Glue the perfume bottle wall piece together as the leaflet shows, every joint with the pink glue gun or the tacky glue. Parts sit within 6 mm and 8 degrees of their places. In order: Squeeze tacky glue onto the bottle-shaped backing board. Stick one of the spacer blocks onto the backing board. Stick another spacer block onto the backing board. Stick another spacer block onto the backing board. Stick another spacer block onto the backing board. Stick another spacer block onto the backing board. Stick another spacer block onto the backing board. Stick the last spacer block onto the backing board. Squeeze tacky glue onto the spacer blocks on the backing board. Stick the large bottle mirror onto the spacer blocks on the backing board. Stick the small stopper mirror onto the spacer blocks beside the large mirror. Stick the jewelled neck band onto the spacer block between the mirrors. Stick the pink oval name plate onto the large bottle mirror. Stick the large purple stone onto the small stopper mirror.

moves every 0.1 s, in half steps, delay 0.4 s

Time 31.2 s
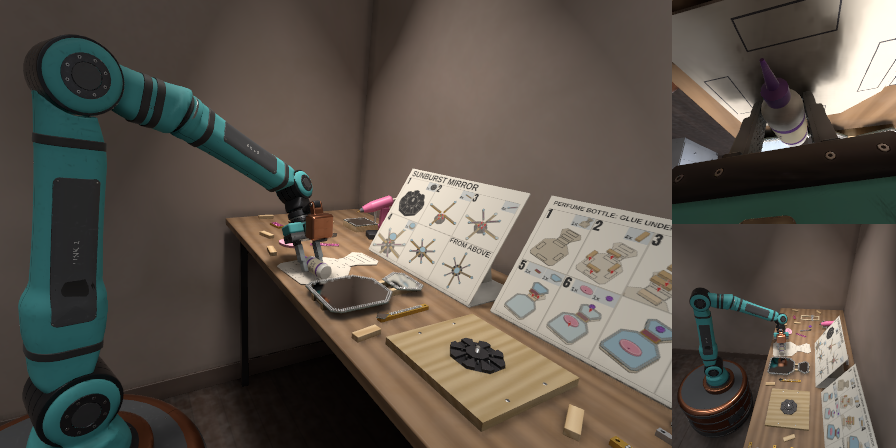C517 R492608484529587461580500560039

R498462499498500496500
R499438502490500493500
R496428515476500482500
R492432534457498468500
R487448550442498457500
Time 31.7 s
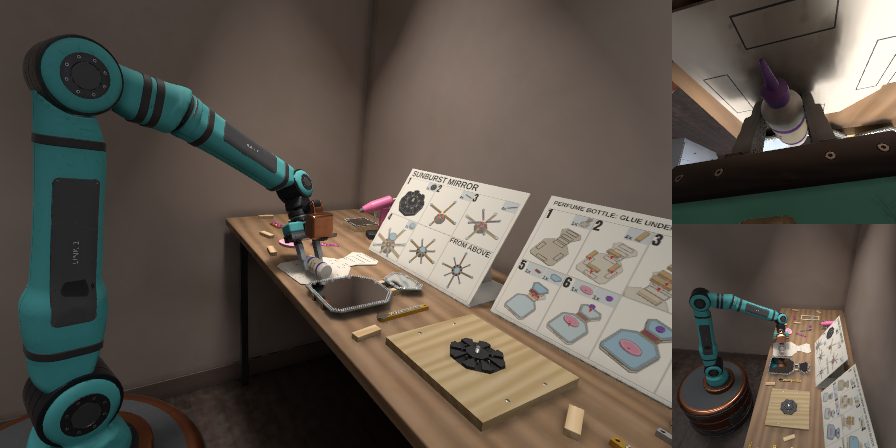C517 R492606484529587461580500560039

R485466559436496452500
R486478555443496456500
R488484541454496465500
R493488525468498475500
hold
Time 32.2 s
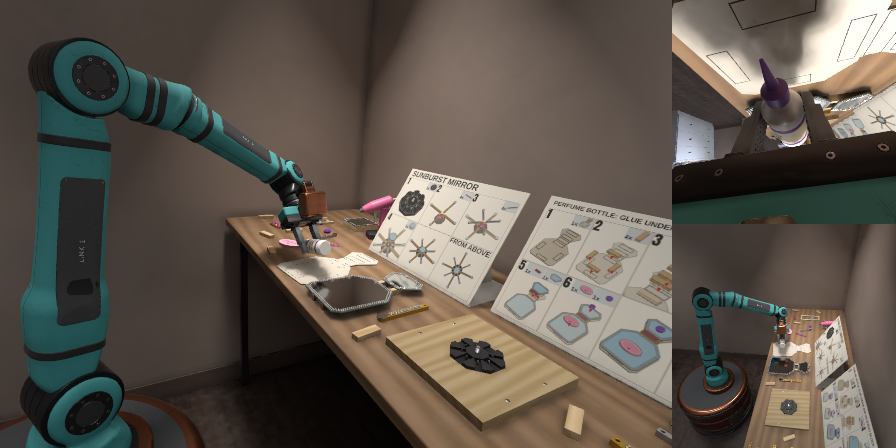C517 R491595490545567441579500561039

hold
hold
hold
R511514483
R521532471
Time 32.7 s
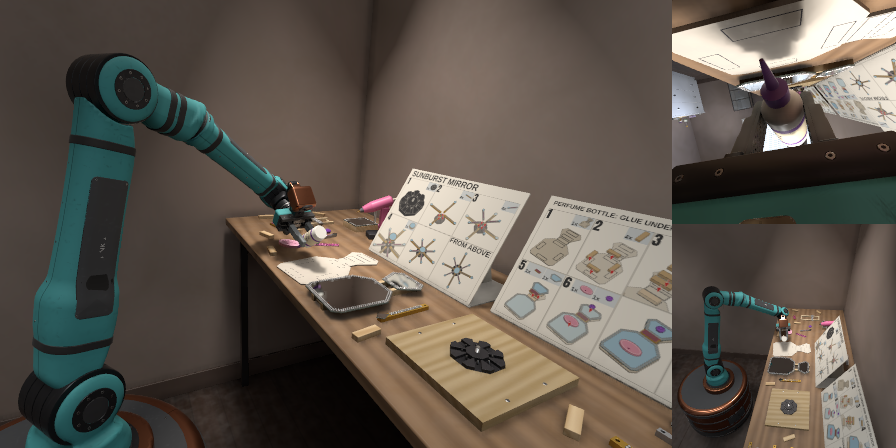C517 R490593496555544429578501562039

R529544460
R529546460
R520540468
R512532481
R503520492
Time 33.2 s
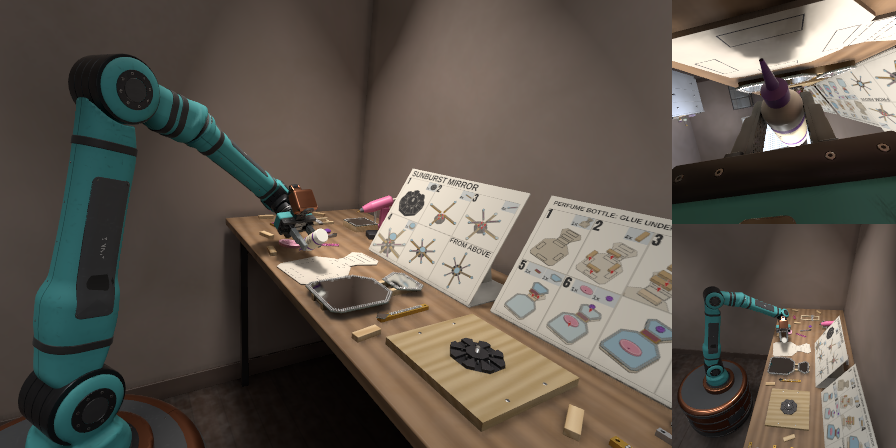C517 R492597493555544429579501562039

R499510494
R495494481
R491480460
R485478435
R480482418
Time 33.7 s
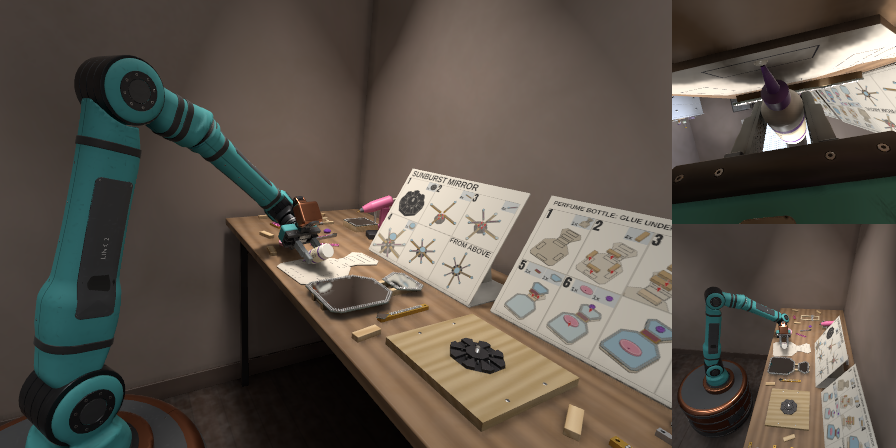C517 R495603489555544430578500562039

R480490410
R480496410
R482508422
R486520440
R490520464
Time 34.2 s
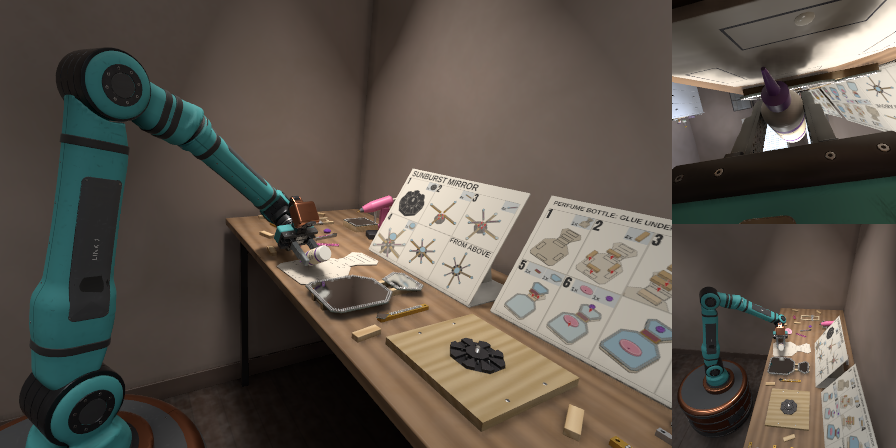C517 R492600478556544429578500562039

R499510482
R517492491
R539478493
R562476493
R580482492
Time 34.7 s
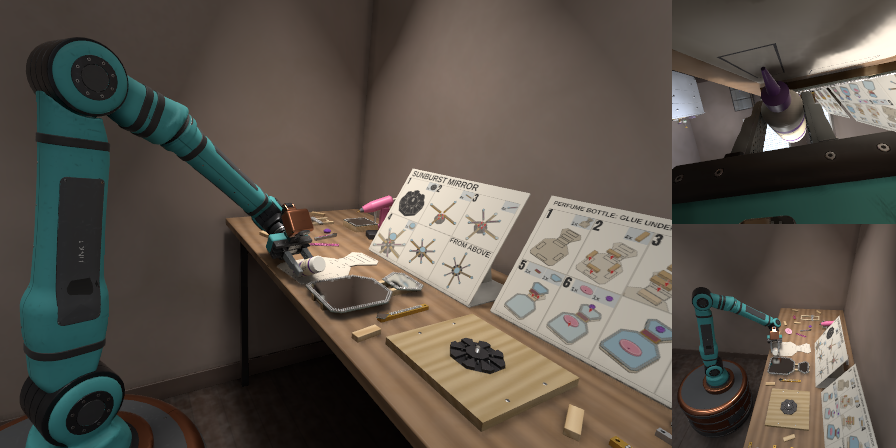C517 R490603467555544430578500562039

R589492491
R590498492
R577508492500500497500
R558518494
R535518497
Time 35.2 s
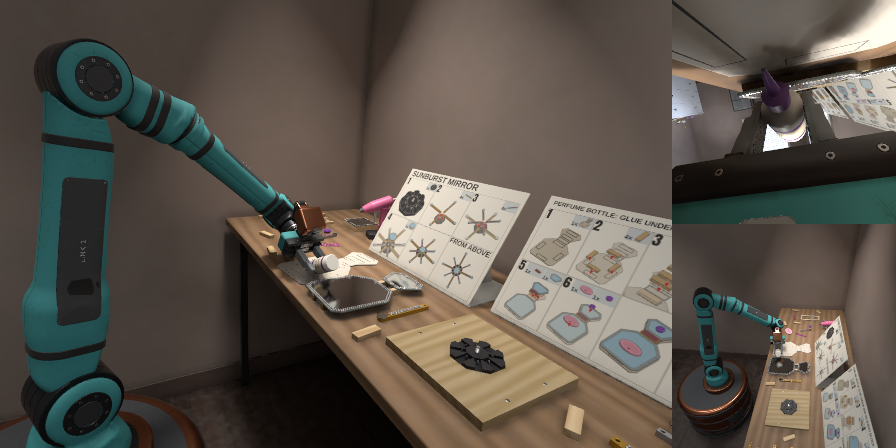C517 R502600465555544429579501562039

R517510501
R510492516
R512478537
R518478565498500499500
R521484583
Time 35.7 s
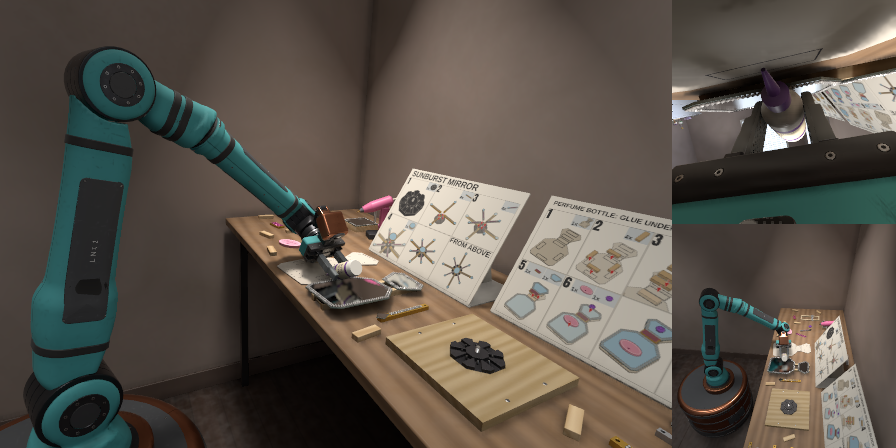C517 R513603465555545430579500562039

R523492594
R524496595
R520510582
R516520561
R508520535
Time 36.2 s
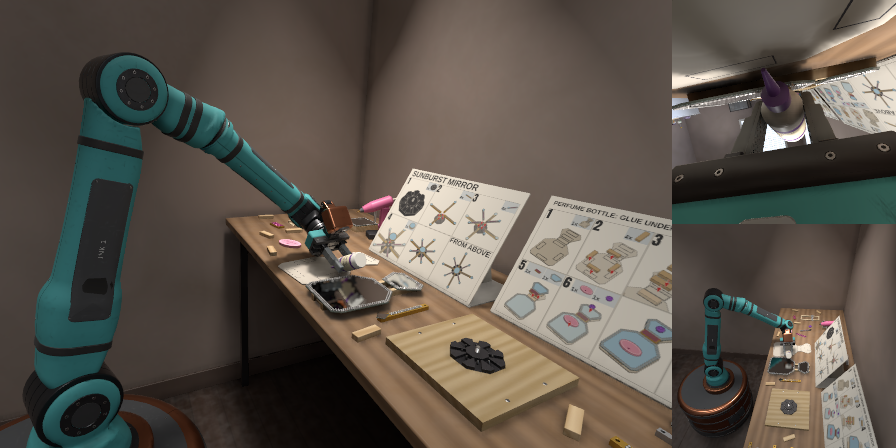C517 R516600477555544429579500562039

R506508518
R519490515
R535480523
R543488526
R538506523
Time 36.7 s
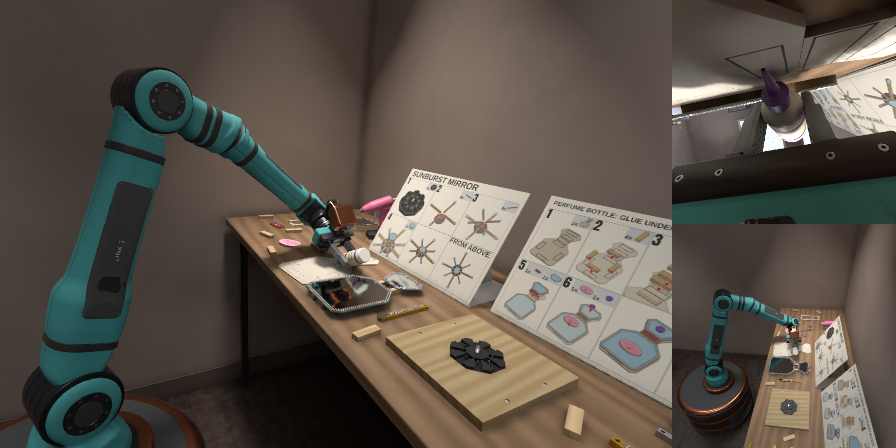C517 R519603489555544429579500562039

R524512514
R514508508
R522490514
R534480522
R540488527
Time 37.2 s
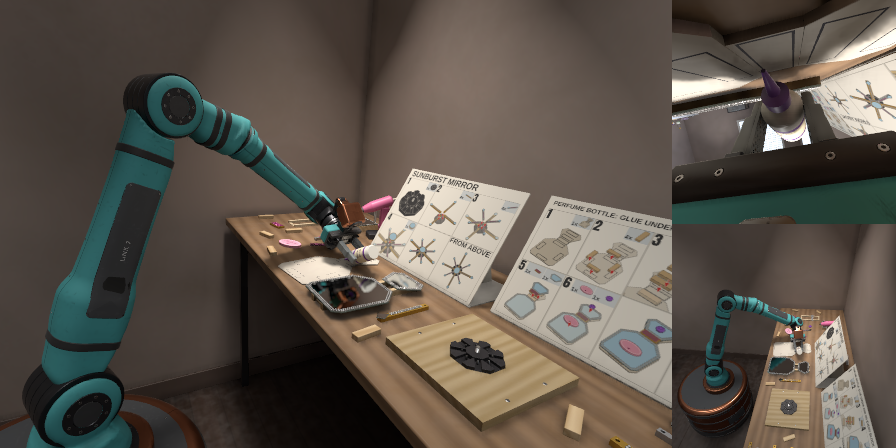C517 R526603493555544429579500562039

R534504524
R523512516
R515508510
R525490517
R542478528
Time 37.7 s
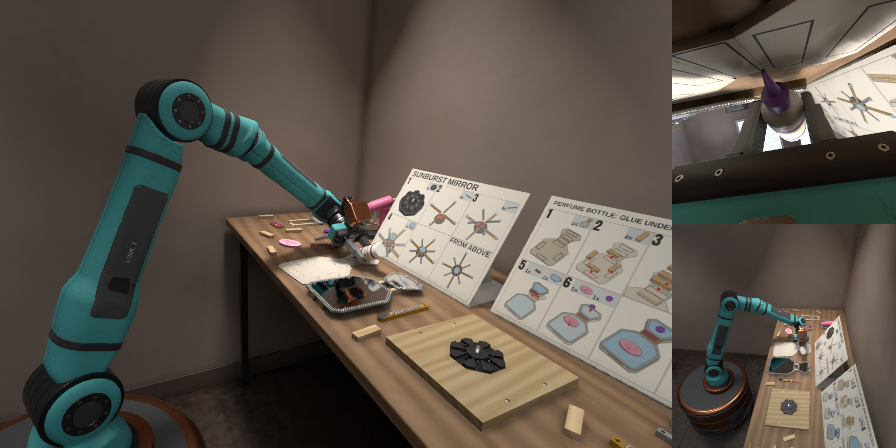C517 R532602497555544429579500562039

R550488534
R545506530
R528514519
R514508508
R504488501
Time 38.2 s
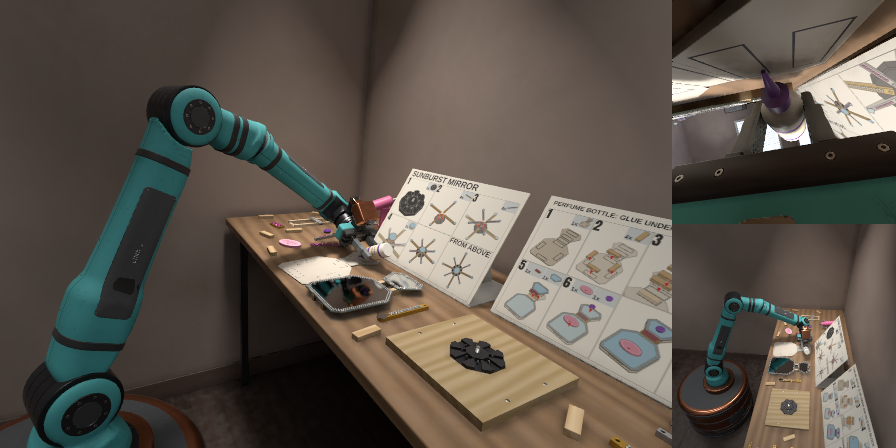C517 R538601502555544429579500562039

R501474498
R498474499
R498480499
hold
hold
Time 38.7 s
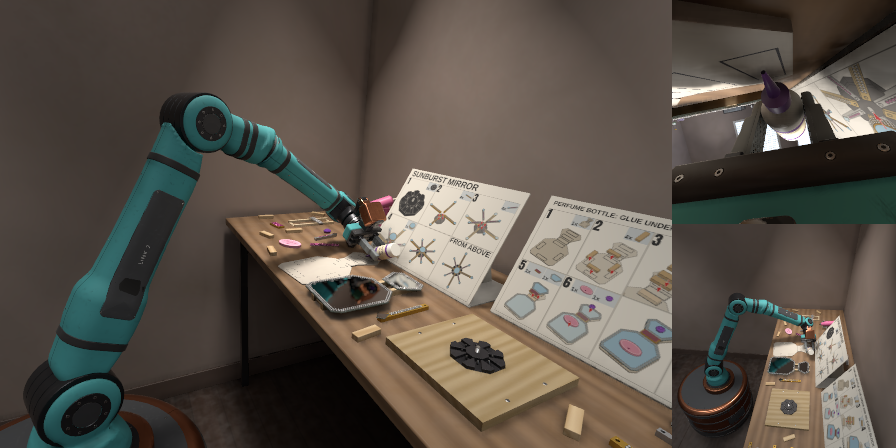C517 R542602504556544429579500562039

hold
R498484499
R497470500502500501500
R480446512514498514500
R458430528530498526500
R419428554546496542500
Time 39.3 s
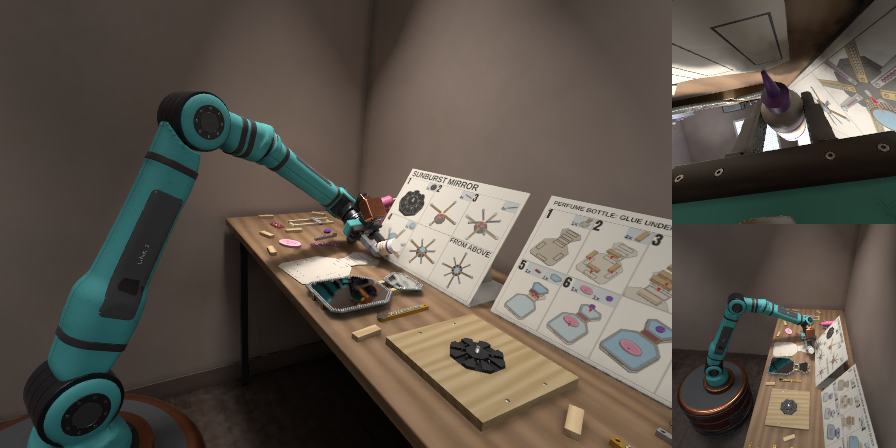C517 R542600504556544429579500562039

R386436575555496549500
R362452592557496554500
R350462602557496554500
R344470607556496552500
R341476607555496552500
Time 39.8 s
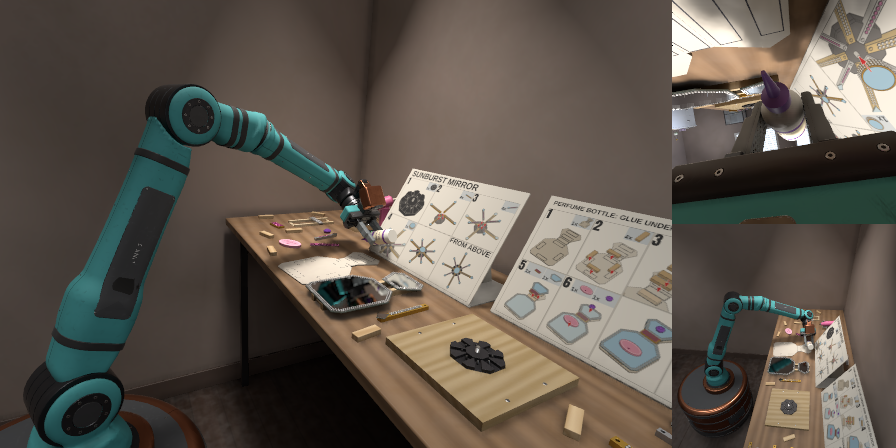C517 R534590509549562438578502563039

R339482607553496551500
R338484608551496551500
R337488609552496550500
R338490609552498550500
R337492607553498549500
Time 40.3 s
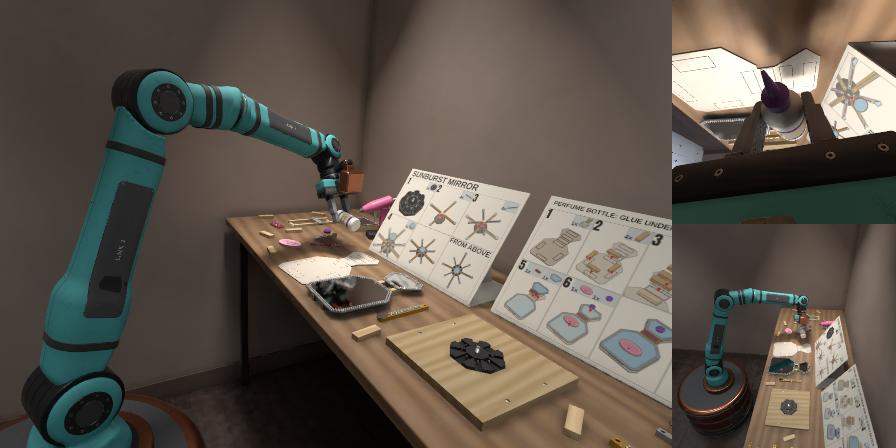C517 R505584529523592468575504566039

R337494607554498551500
R338498608553496551500
R338502608556496552500
R340508606557496554500
R343516602560496556500
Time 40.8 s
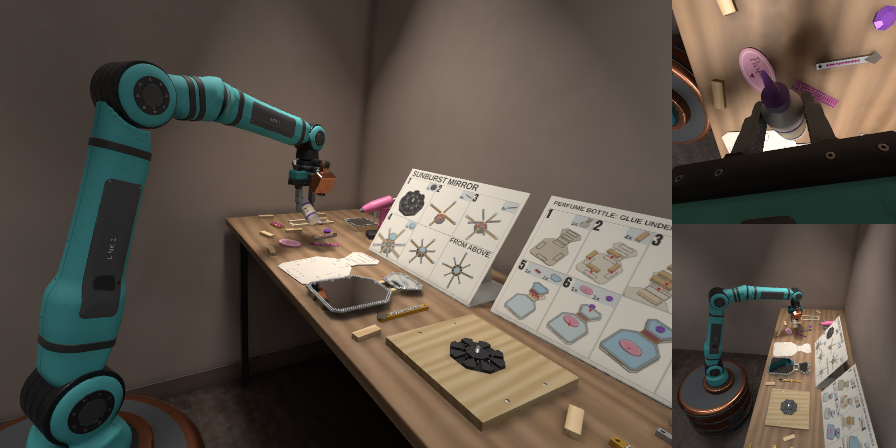C517 R474582551492600502572505570039

R356532593561496558500
R381546578559498557500
R420556552545500543500
R457560527530500527500
R484550509
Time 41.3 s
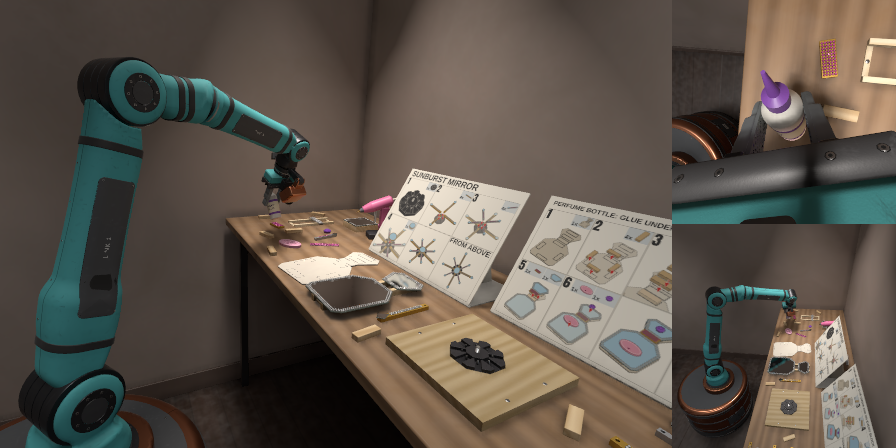C517 R442584572458583536568502574039

R494538500
R499520499
R499508496500500500531
hold
hold
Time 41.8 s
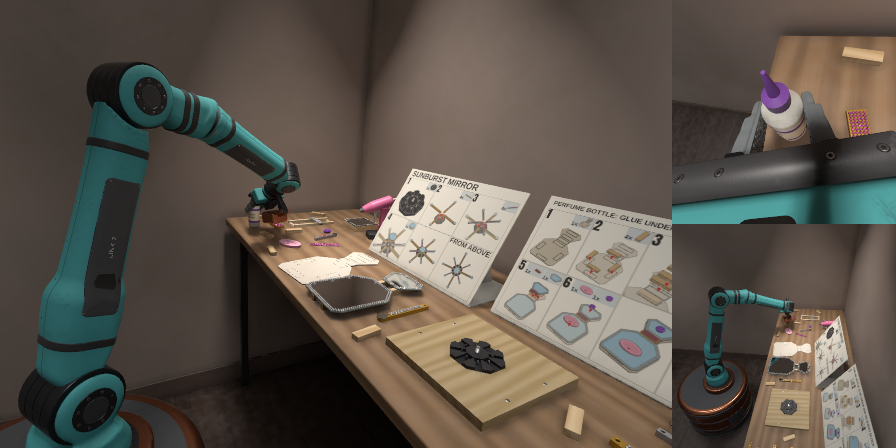C517 R430595581441560553567500575039

hold
hold
hold
R502496496505500506492
R504496496511500512486
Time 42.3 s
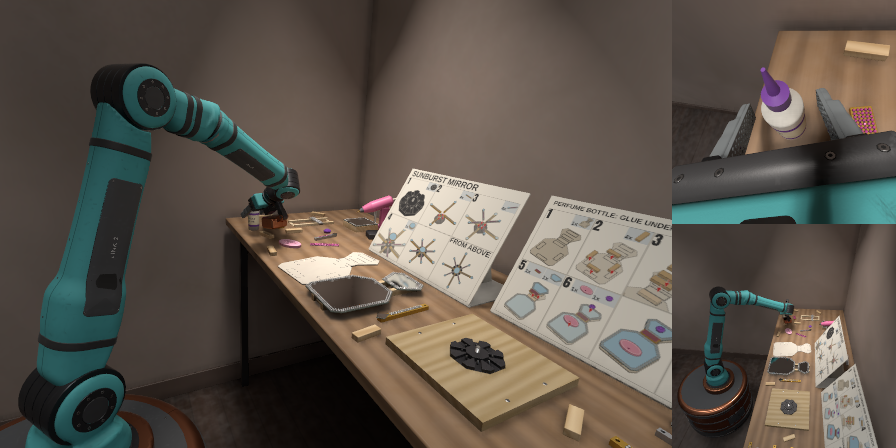C517 R429597581441560553567500574070

R507494493513500515500
R507494493513500515460
R506494495509500510460
R502496496505500506461
hold
R499494499
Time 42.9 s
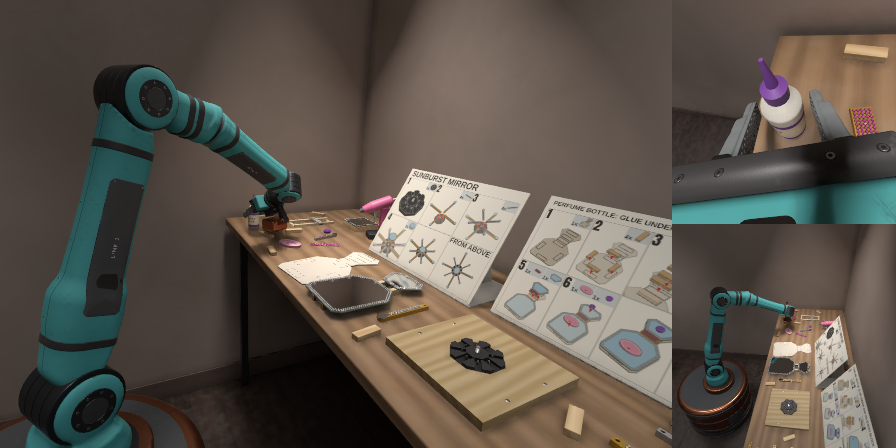C517 R430596580437553557567500575039

R499484499
R500468497499500499500
R508444488488502489500
R517426474476502476500
R539430441457502458500
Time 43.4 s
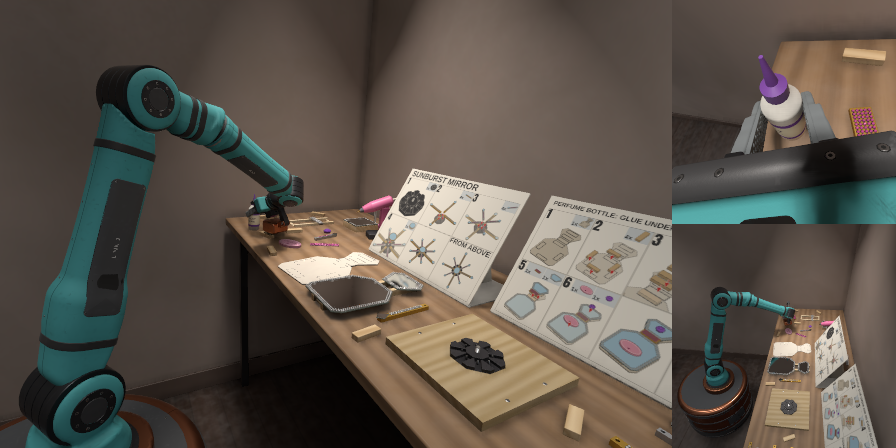C517 R431596580435550558567500575039

R563448408441504443500
R588474377431504433500
R605492357427506429500
R614504347425506428500
R618512340424506429500
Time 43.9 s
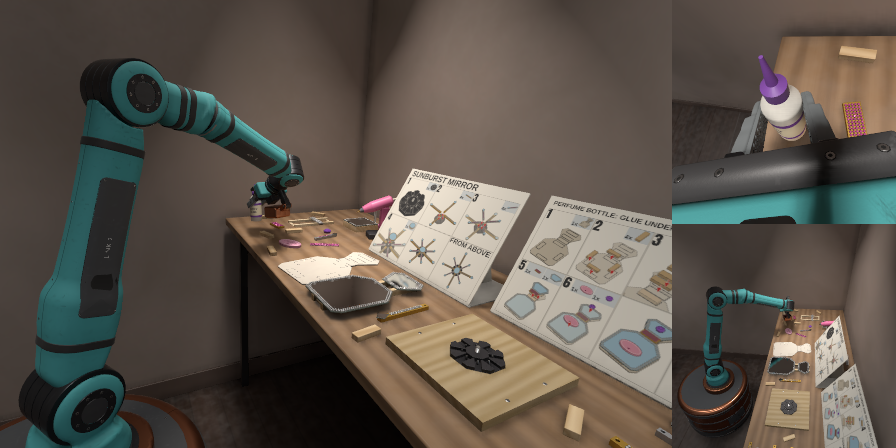C517 R435586573446570547567502574039

R618514337424504429500
R618516335426504430500
R616518337427504429500
R615518337426504430500
R613516341425504428500
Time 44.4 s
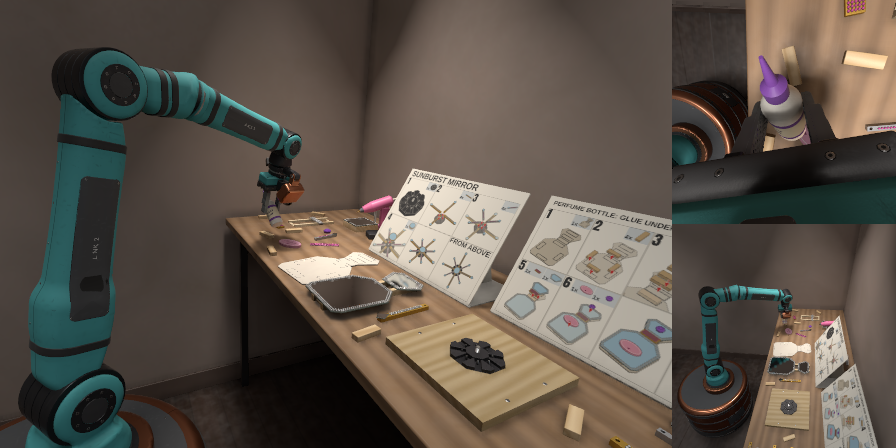C517 R456586545488599505572505569039

R610514344422504428500
R599510358423504427500
R585506378428504431500
R560500412439502442500
R538496443451502455500
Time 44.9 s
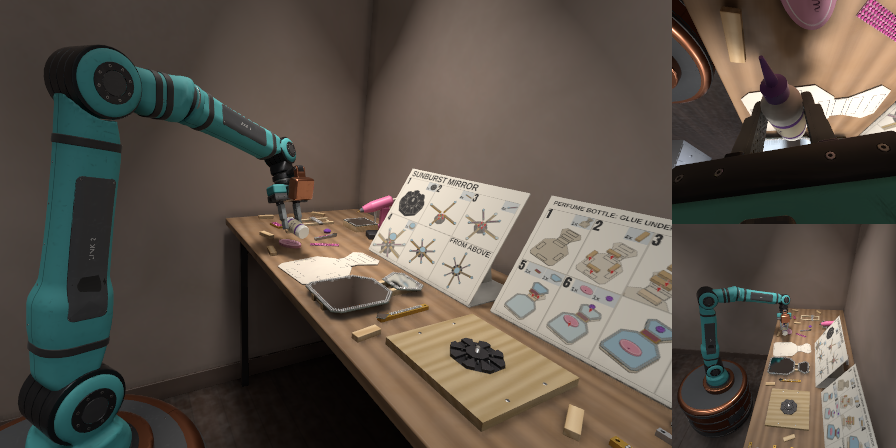C517 R478591513532585457576504565039

R519494469
R508496486484500485500
hold
R499498494
hold
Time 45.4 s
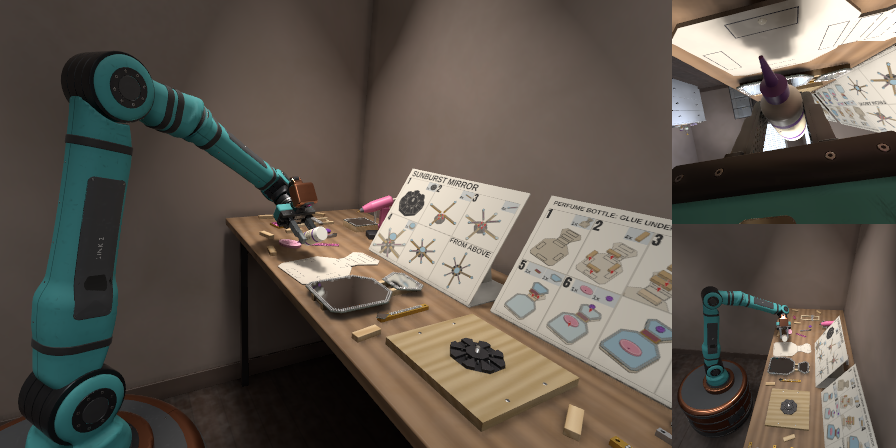C517 R490591496555546430578500562039

hold
hold
R510514485
R521530471500502500500
R530542460
R530542460
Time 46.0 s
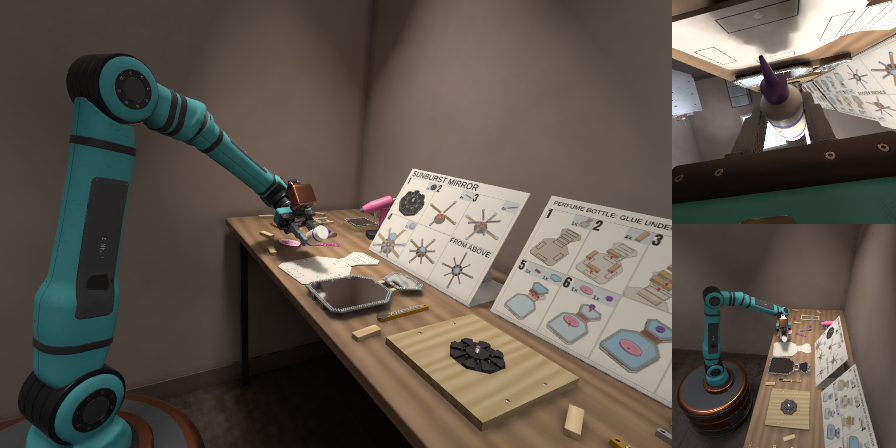C517 R491591496557542429578499562039

R520538468
R511532483
R503520492
R501508493
R496490479
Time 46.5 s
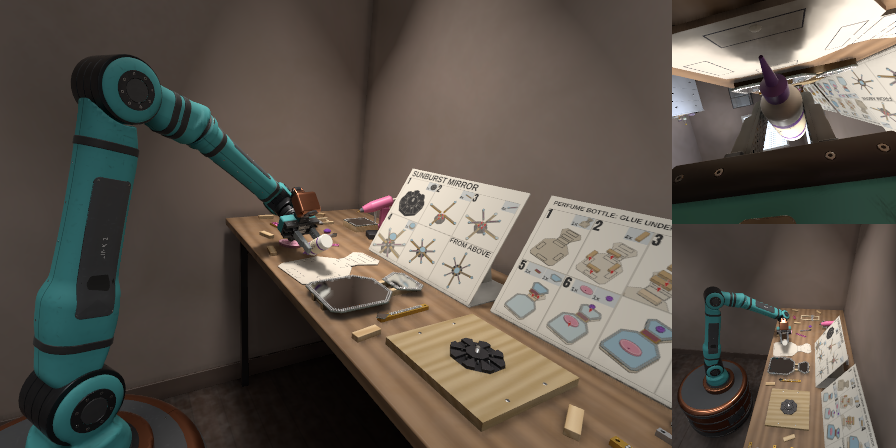C517 R495598490556542429579500562039

R492478458
R487476436
R482482420
R479492410
R479498410
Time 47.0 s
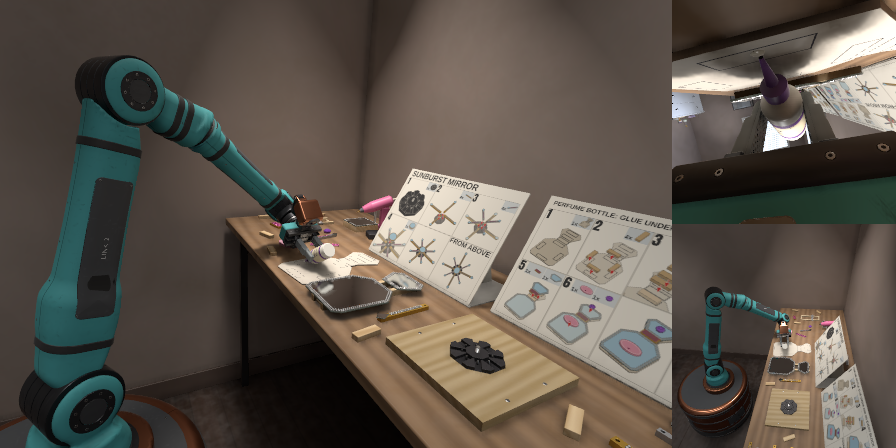C517 R496601488556542429579500562039

R482508422
R486518440
R490518464
R498510480
R516492490
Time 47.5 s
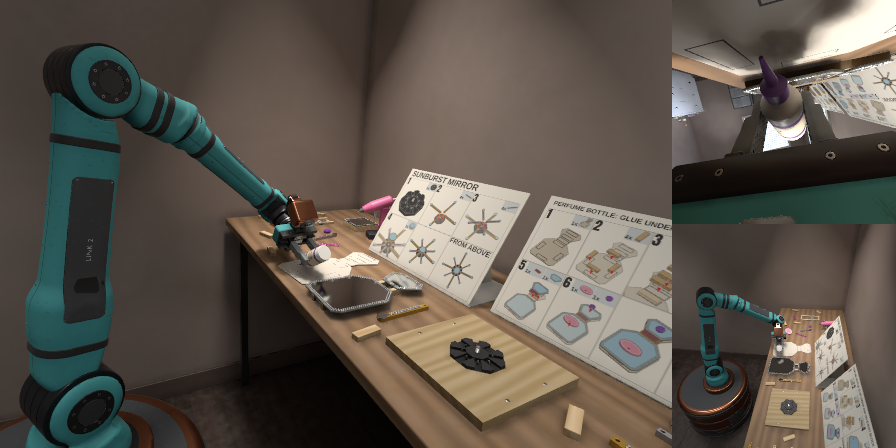C517 R492598472556542429579500562039

R539478492
R563478494
R579484493
R590492492
R590496492
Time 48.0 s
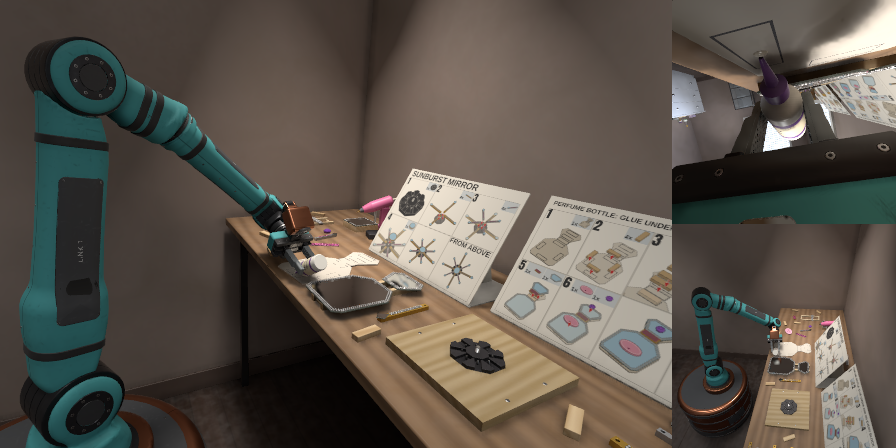C517 R492600466556542429579500562039

R577508492
R558518494
R535518497
R517508501
R509490517
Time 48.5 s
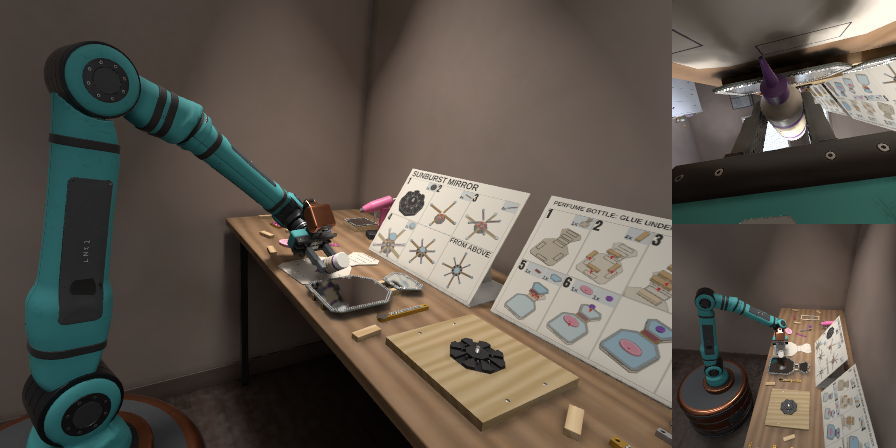C517 R508598465556543429579500561039

R512478537
R516478564
R521484583
R523492594
R523498597
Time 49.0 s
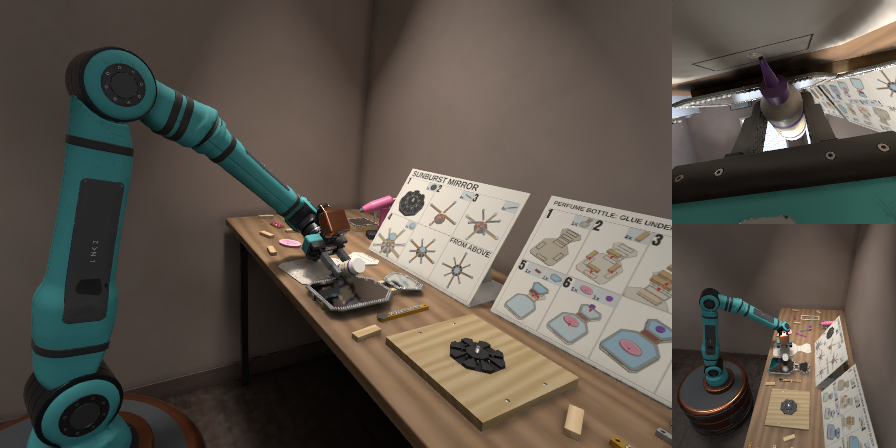C517 R514600466556542429579500562039

R520510582
R514520560
R509518535
R506510518
R520490516
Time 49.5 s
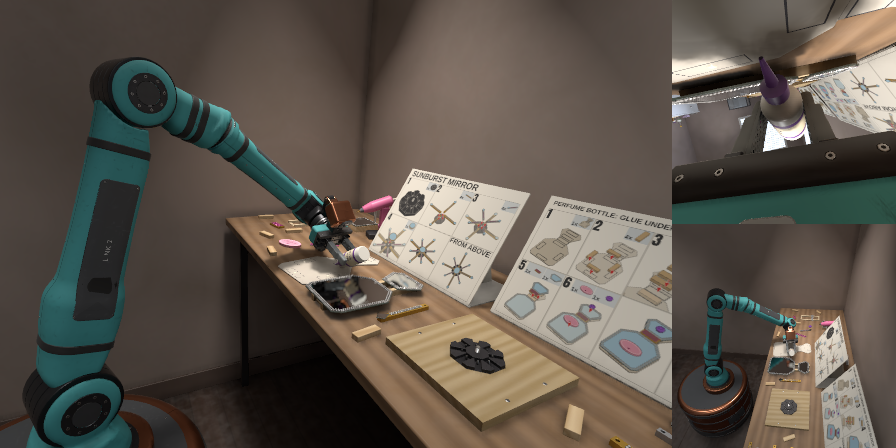C517 R519598482556542429579500562039

R536480523
R543488526
R538506522
R525512514
R515506509
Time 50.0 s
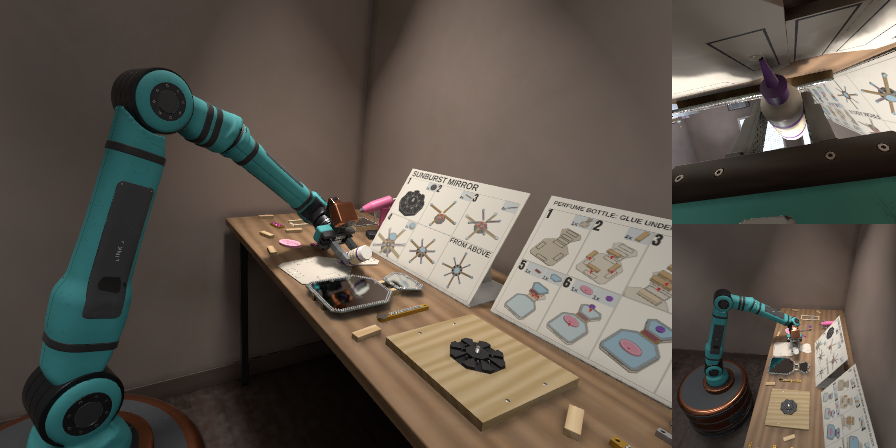C517 R521600489556542429579500562039

R522490514
R533480523
R539490528
R534504524
R522512514
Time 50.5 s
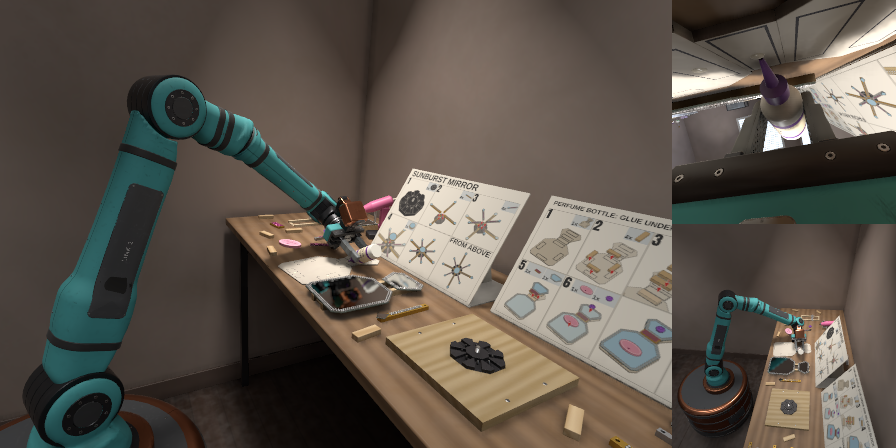C517 R528601493556542429579500562039

R515508509
R525490517
R542480528
R550488534
R545506530
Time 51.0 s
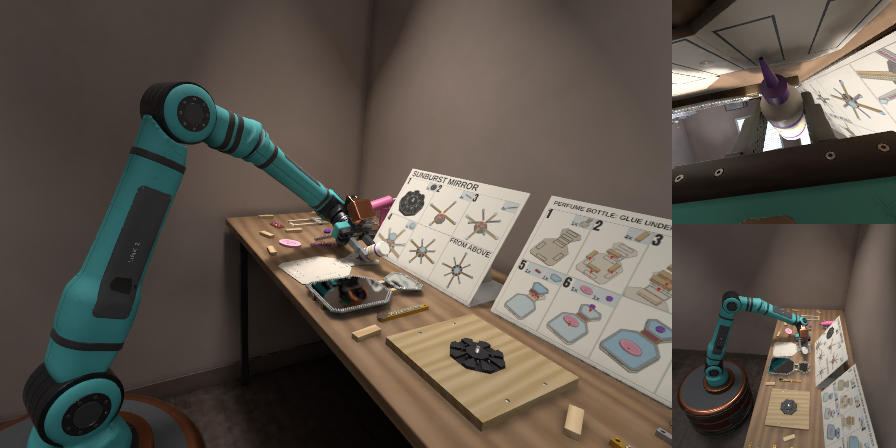C517 R534601498556542429579500562039

R528512519
R514506508
R503488502
R501474498
R498474499
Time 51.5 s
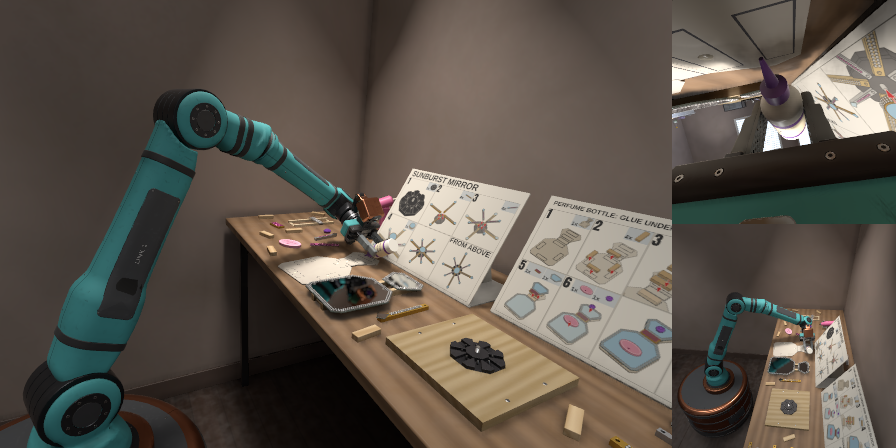C517 R541600503556542429579500561039

hold
hold
hold
hold
R498486499502500501500
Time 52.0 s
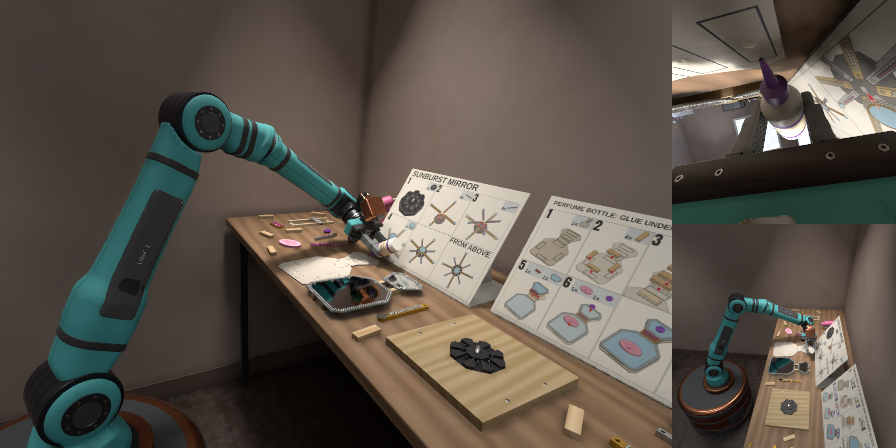C517 R542598504556542429579500562039

R494474501505500507500
R476456514519498518500
R450446532534498532500
R414444557547496544500
R382448578556496552500
R361458594559496555500
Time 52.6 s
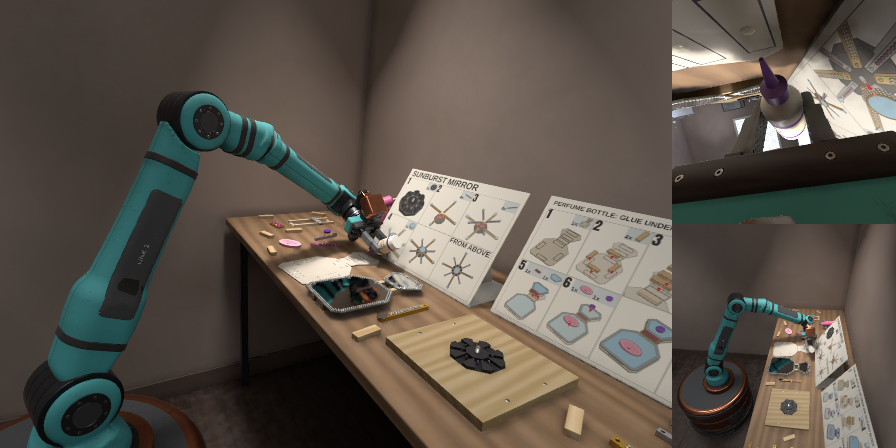C517 R542596504555544429579500562039

R348464601560496554500
R344470604558496553500
R343476606556496552500
R341480606555496553500
R340484607553496552500
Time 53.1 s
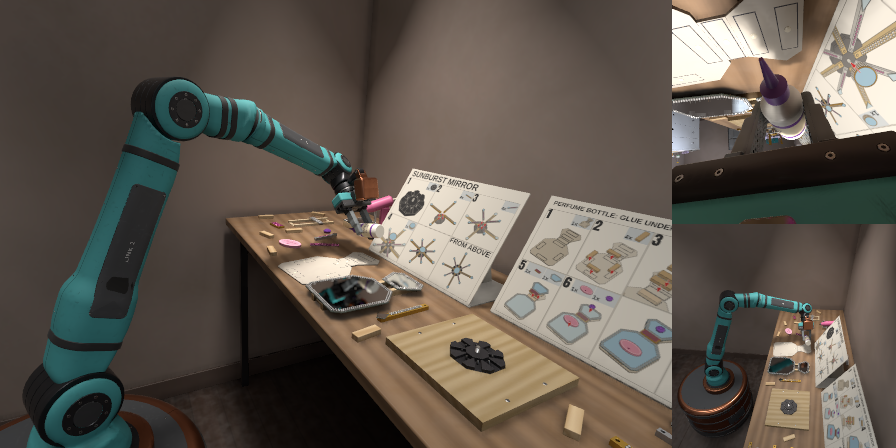C517 R523587517538578450577503564039

R339486605554496551500
R339490608553496551500
R338492606554498551500
R340494607555498553500
R339498605554498553500
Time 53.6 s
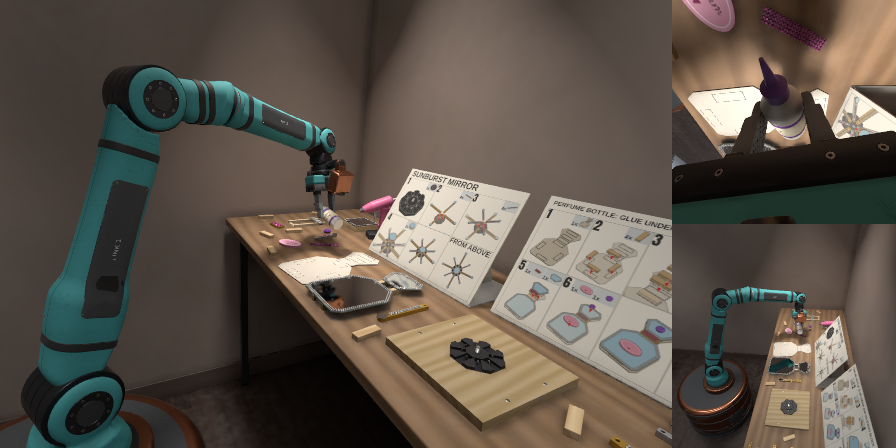C517 R493583538509598484573505568039

R341500604557496553500
R340506603558496555500
R344514601561496557500
R359530590562496560500
R384546575560498559500
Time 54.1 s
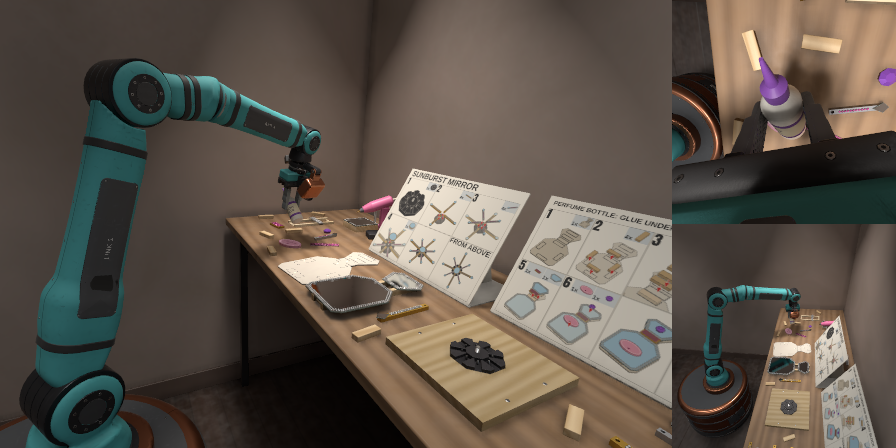C517 R461583559475595518570505571039

R425556549546500545500
R462558523530500527500
R487548506
R497536500
R499520499
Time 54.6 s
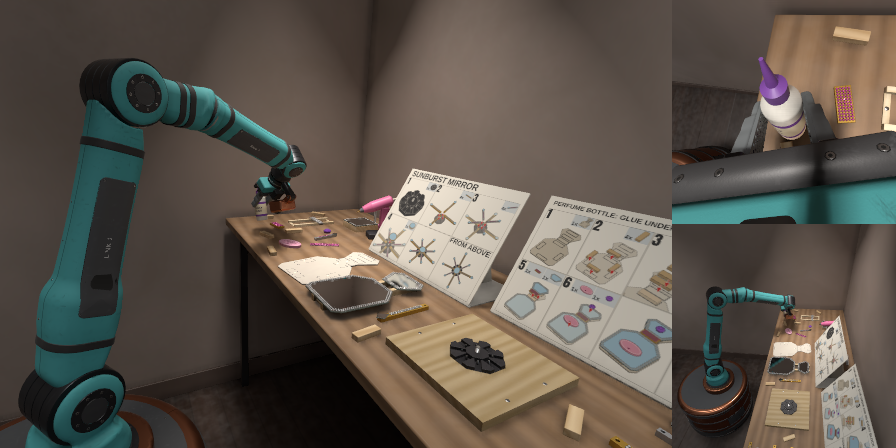C517 R433588578443565550566501575039

R499510499500500500531
hold
hold
R500498497
hold
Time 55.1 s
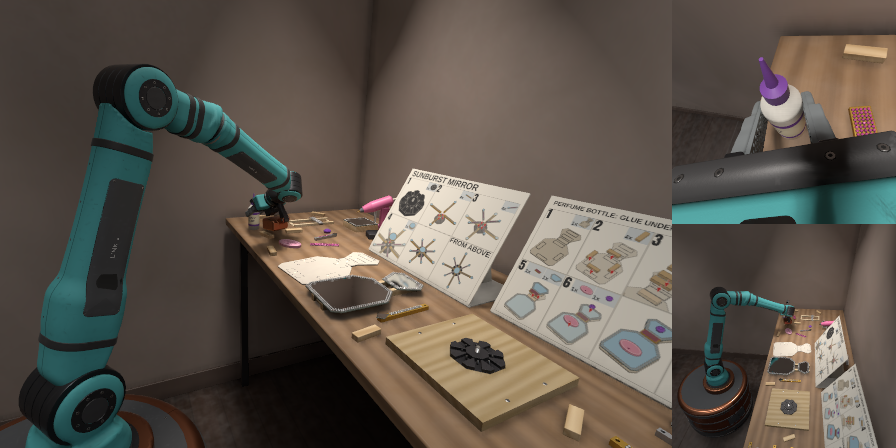C517 R430597580438555555566500575039

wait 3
R500496497
hold
hold
R509490489
R521484479
R542472460
R560464441500498497503
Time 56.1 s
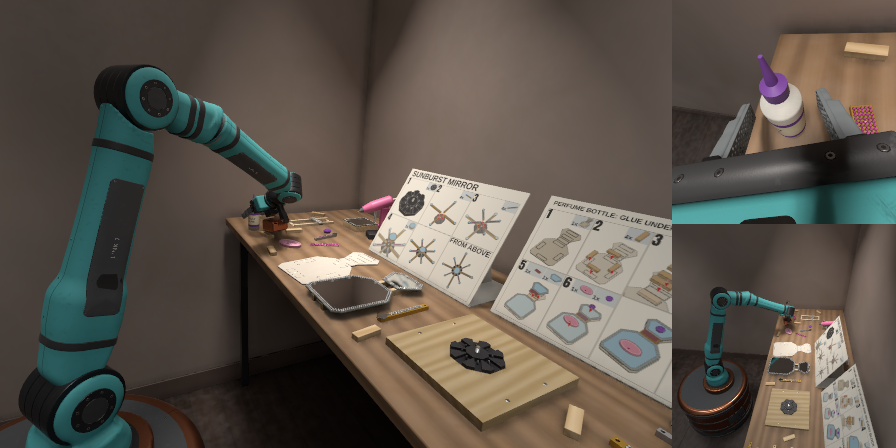C517 R430597580438556555566500575070

R572458412497480481500
R578458386494460460503
R573464367489442441500
R564474356486434432503
R555482354486430429500
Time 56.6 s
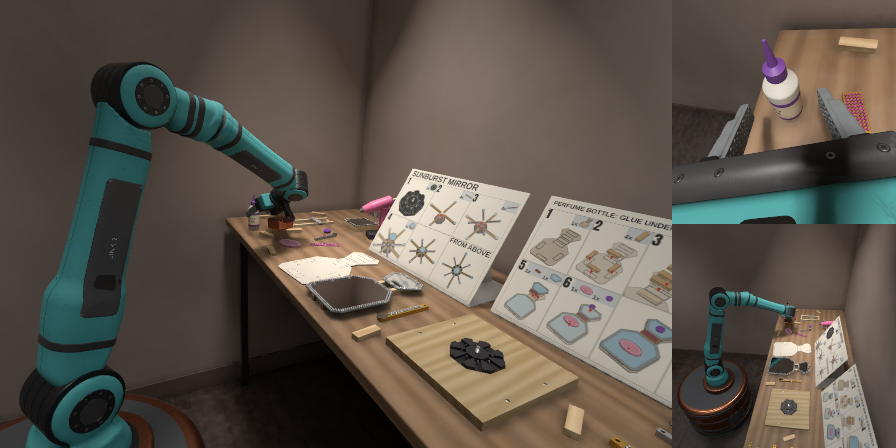C517 R438592572438557554565499576073

R548492355484430428500
R543498360485428427500
R541508365485428427500
R537522379486430429500
R532534397486436434500
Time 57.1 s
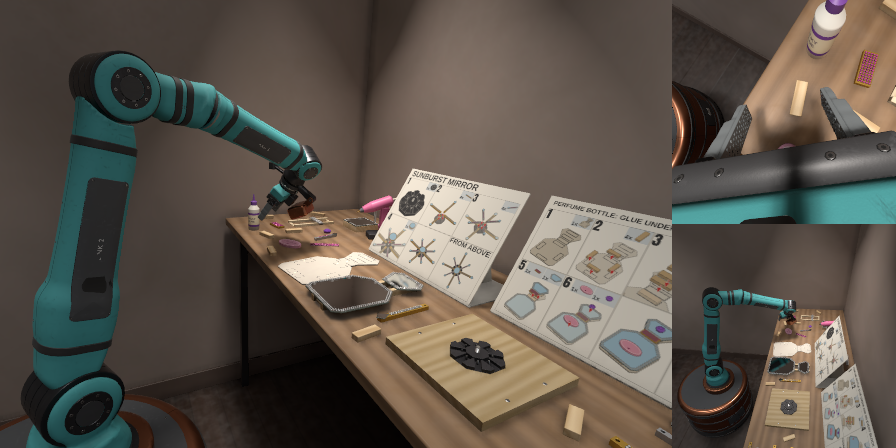C517 R451588546452584525525486596079

R523544425488446443500
R516546450491458456500
R509534473495472472500
hold
hold
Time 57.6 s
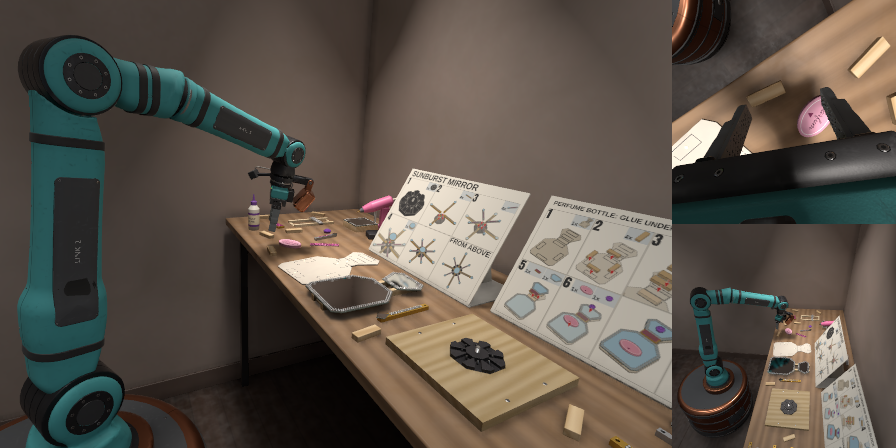C517 R458592523488599503476494597079

R499500497
hold
hold
hold
hold
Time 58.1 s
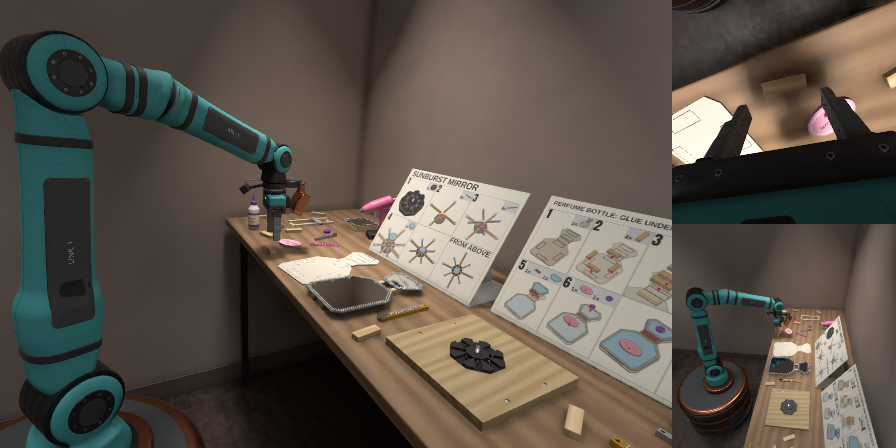C517 R459597520500600500464500593079

hold
R498500499
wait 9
R507482494500518500500
R518468488500538500500
R537460475500566500500
R555466463500586500500
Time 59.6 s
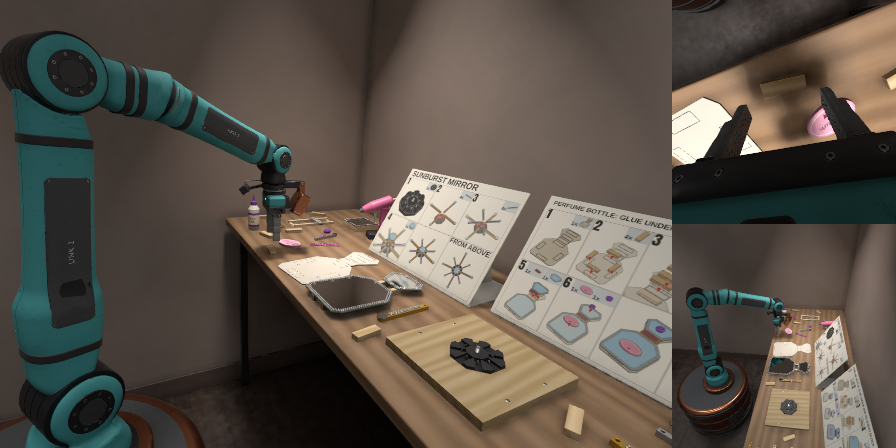C517 R459597520500600500464500593079

R573480454500600500500
R581492449500604500500
R585508445500606500500
R583524447500606500500
R574544452499606498500
